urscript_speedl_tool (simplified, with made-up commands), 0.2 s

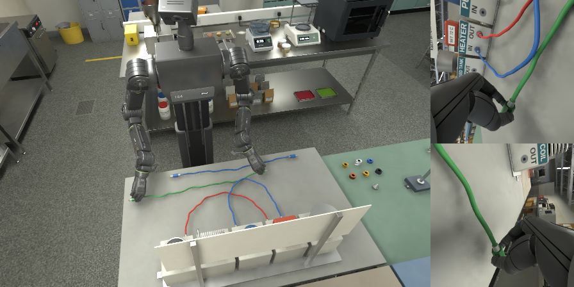R -407 1060 656, -54 83 -16, 28 0 -96, 5, tips 12 27 104, 13 51 105, 6 37 54, -8 34 48, -18 34 43. L 207 1052 801, 54 84 11, -19 0 98, 5, tips 13 -26 104, 13 -50 105, 5 -37 53, -8 -34 48, -18 -34 44. Base. Camera 1932, -2 72 69, 100 3 0

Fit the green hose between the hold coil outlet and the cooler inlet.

right: speedl(in_tool([-0.048, 0.003, -0.147, -0.35, 0.32, -0.73]), a=5)
right: rq_move(255)
right: set_thumb([0.000, 0.000, 0.000])
right: set_index([0.000, 0.000, 0.000])
right: set_middle([0.000, 0.005, -0.004])
right: set_ring([-0.005, 0.004, -0.004])
right: set_little([-0.001, 0.005, -0.004])
left: speedl(in_tool([-0.034, -0.026, -0.162, 0.43, 0.33, 0.86]), a=5)
left: rq_move(255)
left: set_thumb([0.000, 0.000, 0.000])
left: set_index([0.000, 0.000, 0.000])
left: set_middle([0.000, -0.005, -0.004])
left: set_ring([0.001, -0.008, -0.008])
left: set_little([-0.001, -0.005, -0.004])
set_base([0.000, 0.000, 0.00])
